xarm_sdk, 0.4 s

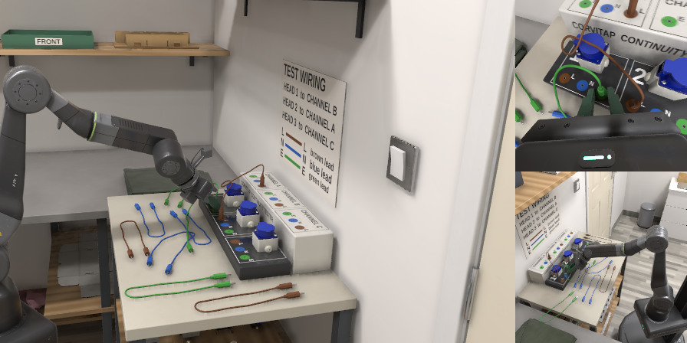R 588 -277 53, 67 -8 -74, -12 -99 0, 24. Base. Camera -481 -1269 636, 75 59 -31, 63 -78 4
arm.set_servo_cartesian([588.0, -276.5, 52.8, -180.0, -42.5, -7.0])
arm.set_gripper_position(182)
base.move(0.0, 0.0, 0.0)

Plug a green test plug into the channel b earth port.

arm.set_servo_cartesian([565.2, -273.7, 73.2, -180.8, -42.2, -5.9])
base.move(-0.1, 0.0, 0.0)
